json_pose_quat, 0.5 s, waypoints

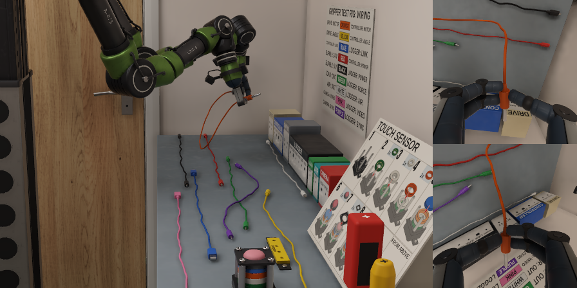R 570 118 202, 46 37 -81, 14 87 47, 7, tips 0 -12 126, 12 10 129, -12 13 130. L 585 377 183, 0 0 -100, -1 100 0, 7, tips 0 13 126, 12 -10 129, -12 -12 129. Base. Camera 207 -1748 527, 14 96 -23, 99 -14 1
{"right": {"position": [0.570, 0.118, 0.202], "rotation": [0.214, 0.123, 0.943, 0.224], "gripper": 0.007, "thumb": [0.000, -0.012, 0.126], "index": [0.012, 0.010, 0.129], "middle": [-0.012, 0.013, 0.130]}, "left": {"position": [0.585, 0.377, 0.183], "rotation": [0.002, -0.004, 1.000, 0.002], "gripper": 0.007, "thumb": [0.000, 0.013, 0.126], "index": [0.012, -0.010, 0.129], "middle": [-0.012, -0.012, 0.129]}, "base": [0.000, 0.000, 0.000]}

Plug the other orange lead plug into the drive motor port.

{"right": {"position": [0.569, 0.116, 0.203], "rotation": [0.216, 0.129, 0.942, 0.221], "gripper": 0.000, "thumb": [0.000, -0.001, 0.119], "index": [0.012, 0.001, 0.124], "middle": [-0.012, 0.002, 0.124]}, "left": {"position": [0.585, 0.375, 0.184], "rotation": [0.004, -0.010, 1.000, 0.001], "gripper": 0.000, "thumb": [0.000, 0.002, 0.119], "index": [0.012, -0.001, 0.125], "middle": [-0.012, -0.001, 0.124]}, "base": [0.002, 0.056, -0.026]}
